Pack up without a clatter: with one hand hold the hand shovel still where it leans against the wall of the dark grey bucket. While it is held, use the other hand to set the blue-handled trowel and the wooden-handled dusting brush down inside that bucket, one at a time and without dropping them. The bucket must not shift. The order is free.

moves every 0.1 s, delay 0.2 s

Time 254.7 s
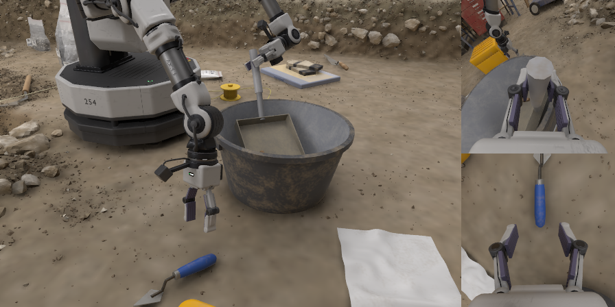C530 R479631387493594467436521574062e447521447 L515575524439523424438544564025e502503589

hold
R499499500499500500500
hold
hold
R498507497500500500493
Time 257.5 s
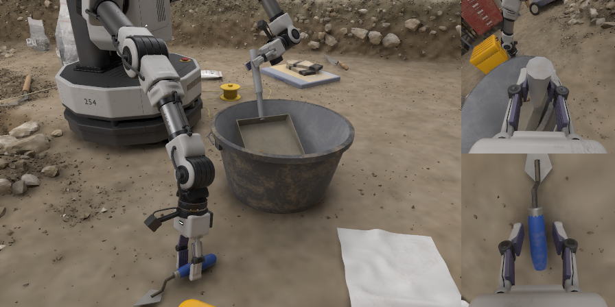C530 R476651379493594466437522574023e447551450 L515575524439523424438544564025e502503589

hold
R499491501
R500478502
R505464506501497500500
R513455513504493499500
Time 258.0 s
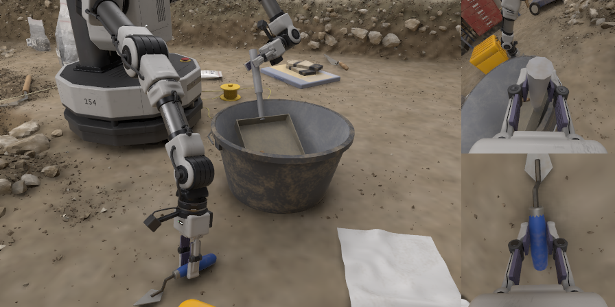C530 R476649379493594466437523574023e447545449 L515575524439523424438544564025e502503589

R518451518506491498500
R521451522507490497500
R522453524507489497500
R523453525506489497500
R523453527506489497500
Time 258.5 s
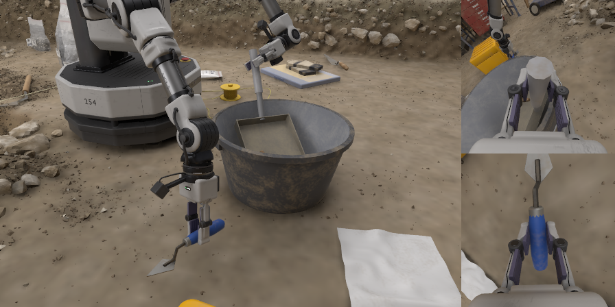C530 R485625388502596474426519565023e445518446 L515575524439523424438544564025e502503589

R522455528506489497500
R523456529505488497500
R524457531505488497500
R524460534505488498500
R524464537504488498500
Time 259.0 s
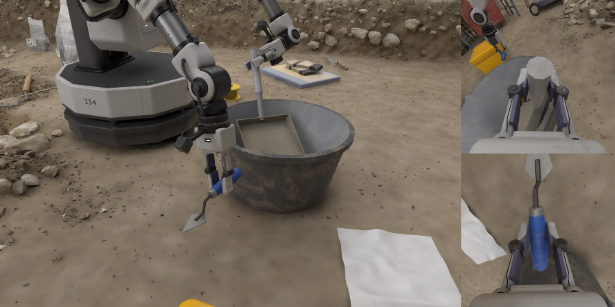C530 R497602403512598484415518550023e442498448 L515575524439523424438544564025e502503589

R525469539503488499500
R526473542503488500500
R527476544503487500500
R527479546502487500500
R527483547502488500500
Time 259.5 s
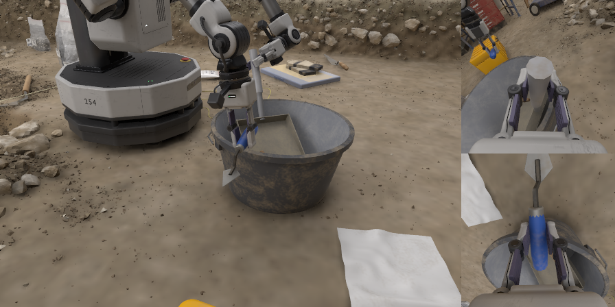C530 R510586424515598492407517531023e446485458 L515575524439523424438544564025e502503589

R527485548502488500500
R527488549502487500500
R527492549502487501500
R528499548503487501500
R528508547504486501500
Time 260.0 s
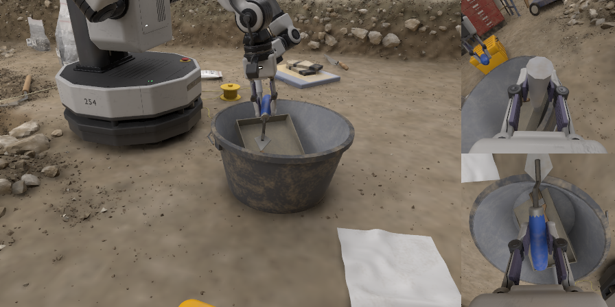C530 R524580449515599497402515510023e457478475 L515575524439523424438544564025e502503589

R527519542506486501500
R526532533508487501500
R524542523509489501500
R521548515509489500500
R518550509509489498500
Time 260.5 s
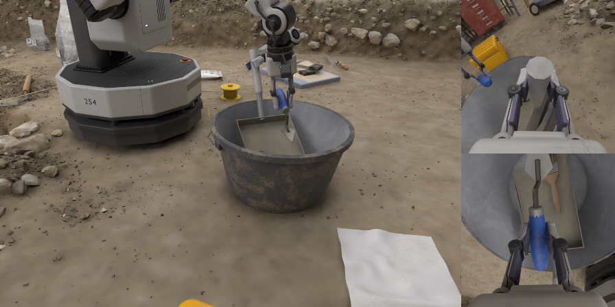C530 R537592468511599511401512489023e472491486 L515575524439523424438544564025e502503589

R516552505508490497500
R511547502506492497500
R506540502503495498500
R502526501
R500512501
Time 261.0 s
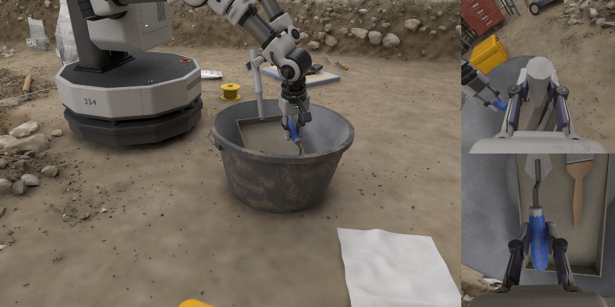C530 R544616471510597524404516476023e479521484 L515575524439523424438544564025e502503589

hold
hold
hold
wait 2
R500499500
hold
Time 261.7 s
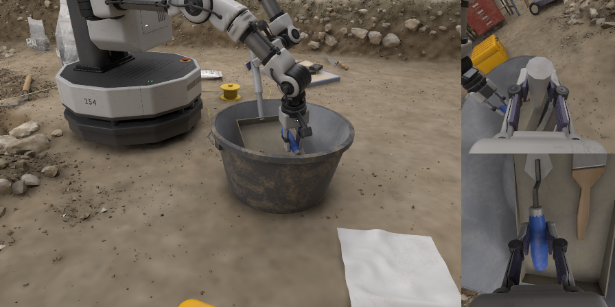C530 R544621471510597524405516475023e479524485 L515575524439523424438544564025e502503589

hold
hold
R499508501
R499518500
R499523500
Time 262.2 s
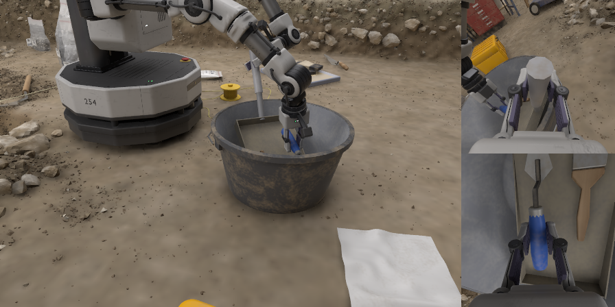C530 R544623471510597524405516475023e479525485 L515575524439523424438544564025e502503589

R499522500
R499519500
R499515500
R499511500
R499508501
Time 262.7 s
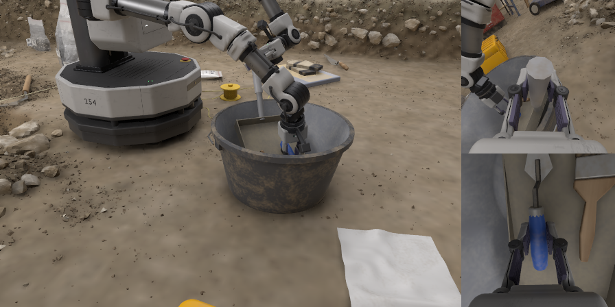C530 R544634470510597524405516475023e478538485 L515575524439523424438544564025e502503589

R499503501
R498501501
hold
hold
R499502501500500500517
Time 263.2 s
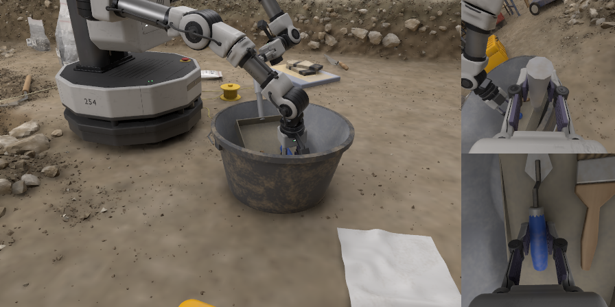C530 R544635470511596524405517475023e478541485 L515575524439523424438544564025e502503589

hold
R499500501
hold
R498492500
R498480498
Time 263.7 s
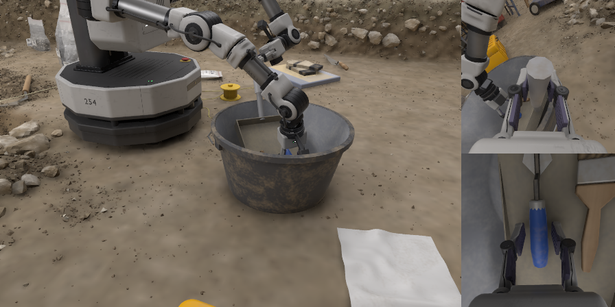C530 R544636471510596524405517475041e478541485 L515575524439523424438544564025e502503589

R497466496499500500500
R496457495496501500500
R494451495493502499500
R492448495491502498500
R490448495489502498500
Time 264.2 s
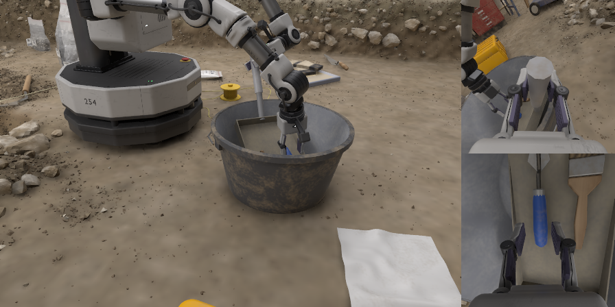C530 R542617468513598518404517476041e478519484 L515575524439523424438544564025e502503589

R488449496489502497500
R487449497489502496500
R486450498489502496500
R486449499490502495500
R485452499491502494500
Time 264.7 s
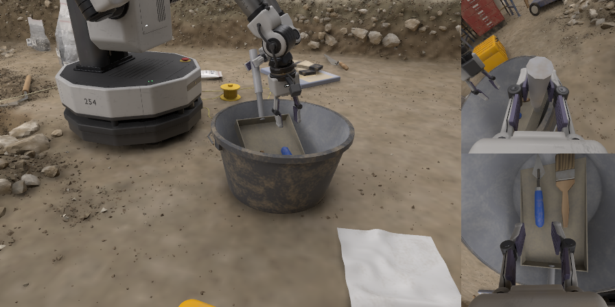C530 R536590466521598498405520476041e470487487 L515575524439523424438544564025e502503589

R487457499493502494500
R489464500494501495500
R492476500496500496500
hold
R499498500
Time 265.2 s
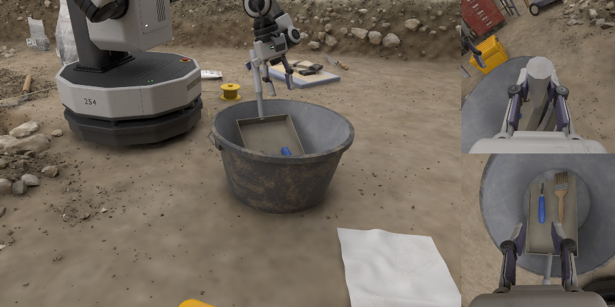C530 R531573465531594488407527475040e458468489 L515575524439523425438544564025e502503589

hold
hold
R500499501500500500539 L499500501501500500540
L499500501501500500540
L500499501500500500540
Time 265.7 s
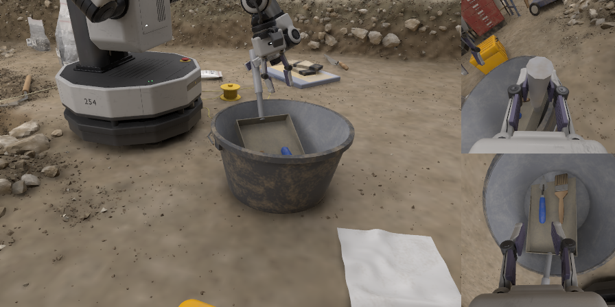C530 R530573465531594488407527475045e458467489 L515575525439523425438544564029e502503589

L500499500500500500522
hold
hold
L503497505
L510494513
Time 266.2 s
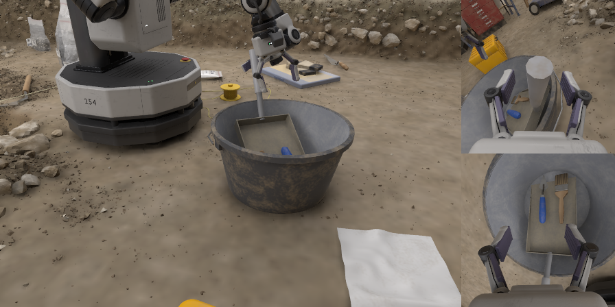C530 R530573465531594488407527475079e458467489 L515575525438523425438544565070e502503589

L518491522
L525488529
L528486533
L528484534
L528482534
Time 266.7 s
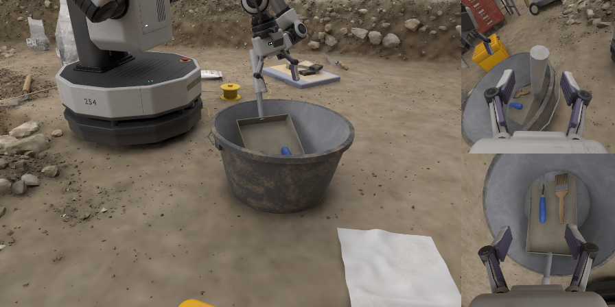C530 R530573465531594488407527475079e458467489 L525570537439523425437544564070e508501599

L528481533
L525482530
L520485524
R499499500 L513489516
L505495508
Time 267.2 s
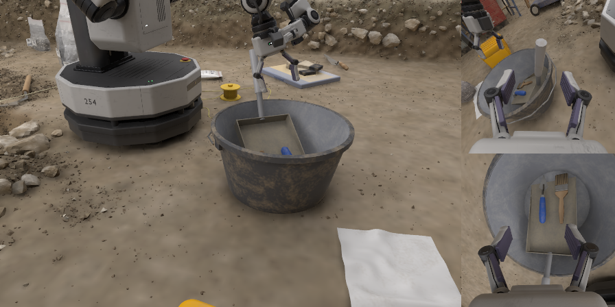C530 R530573465531594488407527475079e458467489 L538562553439524425437544564070e513499613

hold
hold
hold
hold
hold
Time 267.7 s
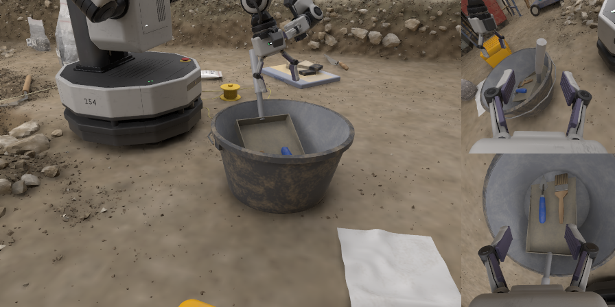C530 R530573465531594488407527475079e458467489 L539561555439523425438544565070e514499615

hold
L499500500
hold
hold
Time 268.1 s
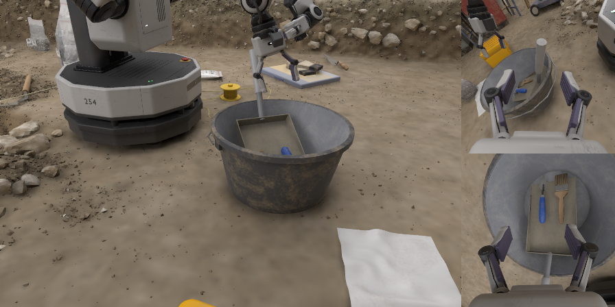C530 R530573465531594488407527475079e458467489 L539561555439523425438544565070e514499615

hold
L500499500
done
